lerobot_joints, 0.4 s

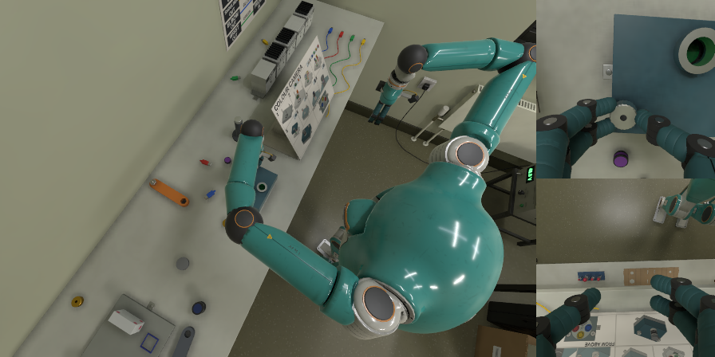R joints 106 112 -81 134 111 -88 -61, 300 -355 241, -1 0 -100, -25 97 1, 49, tips 0 -34 145, 12 33 147, -12 32 147. L joints 99 32 -81 69 -87 82 161, 550 37 95, 0 1 -100, -22 97 1, 17, tips 0 17 144, 12 -17 146, -12 -17 146. Torso joints 463. Base. Camera 250 337 969, 24 -31 -92, -77 -64 2
{"right_j1.pos": 106.2, "right_j2.pos": 112.2, "right_j3.pos": -80.9, "right_j4.pos": 133.7, "right_j5.pos": 111.3, "right_j6.pos": -88.0, "right_j7.pos": -60.5, "right_grip.pos": 39, "right_thumb_x.pos": 0.0, "right_thumb_y.pos": -33.7, "right_thumb_z.pos": 145.2, "right_index_x.pos": 11.5, "right_index_y.pos": 32.9, "right_index_z.pos": 146.8, "right_middle_x.pos": -11.5, "right_middle_y.pos": 32.4, "right_middle_z.pos": 146.6, "left_j1.pos": 98.9, "left_j2.pos": 31.7, "left_j3.pos": -81.2, "left_j4.pos": 69.2, "left_j5.pos": -87.3, "left_j6.pos": 82.2, "left_j7.pos": 160.8, "left_grip.pos": 13, "left_thumb_x.pos": 0.0, "left_thumb_y.pos": 17.1, "left_thumb_z.pos": 143.9, "left_index_x.pos": 11.5, "left_index_y.pos": -16.9, "left_index_z.pos": 146.1, "left_middle_x.pos": -11.5, "left_middle_y.pos": -16.5, "left_middle_z.pos": 145.7, "t1.pos": 463.4, "forward.pos": 0.0, "left.pos": 0.0, "turn_left.pos": 0.0}

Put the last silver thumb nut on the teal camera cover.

{"right_j1.pos": 106.2, "right_j2.pos": 112.3, "right_j3.pos": -80.9, "right_j4.pos": 133.8, "right_j5.pos": 111.3, "right_j6.pos": -88.0, "right_j7.pos": -60.5, "right_grip.pos": 39, "right_thumb_x.pos": 0.0, "right_thumb_y.pos": -33.9, "right_thumb_z.pos": 145.3, "right_index_x.pos": 11.5, "right_index_y.pos": 33.3, "right_index_z.pos": 146.1, "right_middle_x.pos": -11.5, "right_middle_y.pos": 32.7, "right_middle_z.pos": 146.7, "left_j1.pos": 98.6, "left_j2.pos": 31.5, "left_j3.pos": -81.4, "left_j4.pos": 69.3, "left_j5.pos": -87.6, "left_j6.pos": 81.8, "left_j7.pos": 160.9, "left_grip.pos": 1, "left_thumb_x.pos": 0.0, "left_thumb_y.pos": -9.3, "left_thumb_z.pos": 130.5, "left_index_x.pos": 11.5, "left_index_y.pos": 7.9, "left_index_z.pos": 135.1, "left_middle_x.pos": -11.5, "left_middle_y.pos": 6.3, "left_middle_z.pos": 135.8, "t1.pos": 463.4, "forward.pos": 0.1, "left.pos": -0.1, "turn_left.pos": 0.0}
